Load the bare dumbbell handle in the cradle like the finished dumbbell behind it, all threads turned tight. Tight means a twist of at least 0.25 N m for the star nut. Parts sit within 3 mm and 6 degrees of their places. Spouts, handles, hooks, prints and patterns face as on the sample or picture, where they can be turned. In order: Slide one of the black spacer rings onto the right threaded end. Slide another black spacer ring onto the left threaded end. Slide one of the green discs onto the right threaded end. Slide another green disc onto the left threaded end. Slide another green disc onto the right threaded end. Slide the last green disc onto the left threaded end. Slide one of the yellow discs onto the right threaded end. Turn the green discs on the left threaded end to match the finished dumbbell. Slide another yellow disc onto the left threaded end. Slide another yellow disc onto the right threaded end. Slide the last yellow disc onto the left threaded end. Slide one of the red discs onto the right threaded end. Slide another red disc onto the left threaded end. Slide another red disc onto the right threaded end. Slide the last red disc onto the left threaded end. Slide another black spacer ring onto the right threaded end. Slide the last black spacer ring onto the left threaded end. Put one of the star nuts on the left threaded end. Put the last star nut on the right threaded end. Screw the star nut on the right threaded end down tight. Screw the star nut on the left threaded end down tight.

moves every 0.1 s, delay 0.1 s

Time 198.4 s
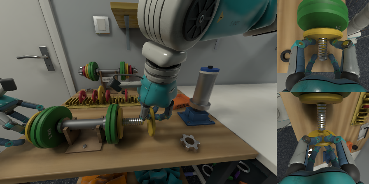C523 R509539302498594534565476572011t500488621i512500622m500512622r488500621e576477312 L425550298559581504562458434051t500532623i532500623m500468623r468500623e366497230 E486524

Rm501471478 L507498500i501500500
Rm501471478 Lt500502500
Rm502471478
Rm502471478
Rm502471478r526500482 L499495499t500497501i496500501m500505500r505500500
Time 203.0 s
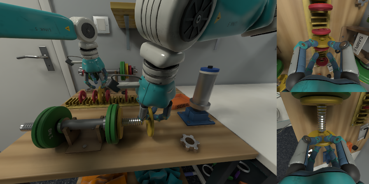C523 R508539301498594534565475572011t500488622i512500622m500512622r488500621e574477312 L452535352497597526424481562038t500526623i525500623m500475623r475500623e417484276 E486524

R497498499t501517489m502471477 L500504501
R497498499t501517489m502471477 L500503501
Rt501517489m502471477 L500503500
R498497498t501517489m502471477 L500504500
R497497498t501517489m502471477 L501504501
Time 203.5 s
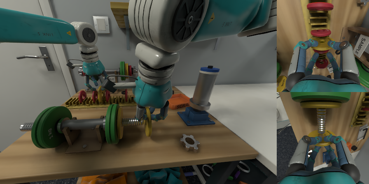C523 R507539301499594534565475572011t500488622i512500622m500512622r488500621e572477312 L452538353498597526424482562038t500526623i525500623m500475623r475500623e418485276 E486524

R497498499t501517489m502471477 L501504501
R496498499500500499500t501517489m502471477 L500503500
R496498498t501517489m502471477 L499503500
R495497498t501517489m502471477
R495497498t501517489m502471477
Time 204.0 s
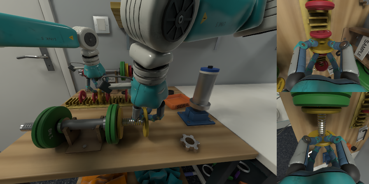C523 R505539301500594534564474572011t500488622i512500622m500512622r488500621e570477313 L452541353498597526424482562038t500526623i525500623m500475623r475500623e419486276 E486524

R495497499t501517489m502471477 L501498499
R495498499t501517489m502471477
R495498498t501517489m502471477
R495497498t501517489m502471477
Rt501517489m502471477
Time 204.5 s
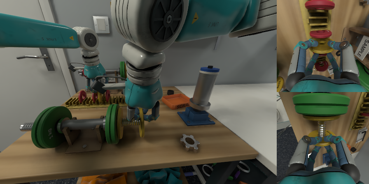C523 R502539301500594534564474572011t500488622i512500622m500512622r488500621e567477312 L452541353498597526424482562038t500526623i525500623m500475623r475500623e419486276 E486524

Rt501517489m502471477
Rt501517489m502471477
Rt501517489m502471477
R499498499t501517489m502471477 Lt500495500i495500500m500505500r505500500
R493498498t501517489m502471477 Lt500488500i488500500m500512500r512500500
R487498497t501517489m502471477 Lt500488500r513500500
R484497497t501517489m502471477 Lt500491500i490500500m500509500
